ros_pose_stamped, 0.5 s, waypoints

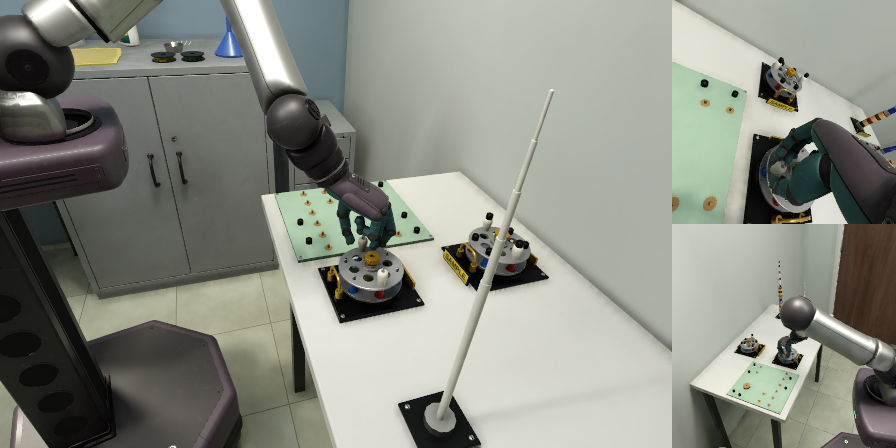R 477 -300 68, 0 0 -100, 82 -57 0, 25, tips 15 26 125, 23 67 126, 6 67 125, -10 41 63, -22 39 59. Base. Camera 151 -760 486, 42 71 -57, 87 -48 4
pose: {position: {x: 0.4765, y: -0.3004, z: 0.0678}, orientation: {x: 0.886, y: 0.463, z: 0.001, w: 0.002}}
gripper: {position: 0.0255}
thumb: {thumb_x: 0.0145, thumb_y: 0.0264, thumb_z: 0.1248}
index: {index_x: 0.0234, index_y: 0.0671, index_z: 0.1259}
middle: {middle_x: 0.0059, middle_y: 0.0667, middle_z: 0.1255}
ring: {ring_x: -0.0096, ring_y: 0.0410, ring_z: 0.0633}
little: {little_x: -0.0215, little_y: 0.0390, little_z: 0.0588}
base: {forward: 0.0000, left: 0.0000, turn_left: 0.000}

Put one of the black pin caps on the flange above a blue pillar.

pose: {position: {x: 0.4644, y: -0.2756, z: 0.1078}, orientation: {x: 0.873, y: 0.487, z: 0.001, w: 0.001}}
gripper: {position: 0.0209}
thumb: {thumb_x: 0.0155, thumb_y: 0.0294, thumb_z: 0.1238}
index: {index_x: 0.0234, index_y: 0.0651, index_z: 0.1259}
middle: {middle_x: 0.0060, middle_y: 0.0647, middle_z: 0.1255}
ring: {ring_x: -0.0096, ring_y: 0.0407, ring_z: 0.0662}
little: {little_x: -0.0207, little_y: 0.0392, little_z: 0.0599}
base: {forward: 0.0001, left: 0.0000, turn_left: 0.000}
